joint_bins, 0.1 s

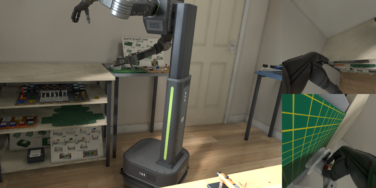R joints 22 33 -69 89 -49 -58 13, 525 -191 859, 71 -67 -21, 64 74 -20, 9, tips 13 24 104, 13 55 106, 6 36 58, -8 34 51, -18 34 46. L joints -61 74 80 131 80 -76 26, 380 402 1195, 0 0 -100, -100 0 0, 81, tips 13 10 103, 18 -89 104, 3 -90 105, -11 -90 102, -24 -88 86. Torso joints 845. Base. Camera -635 1472 1205, 46 -84 -29, -86 -50 6

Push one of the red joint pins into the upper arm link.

128 126 128 127 128 128 128 28 128 128 128 128 128 128 128 128 128 128 128 129 128 128 128 128 128 128 128 128 128 128 255 128 128 128 128 128 128 128 128 128 128 128 128 128 128 128 128 128 128 128
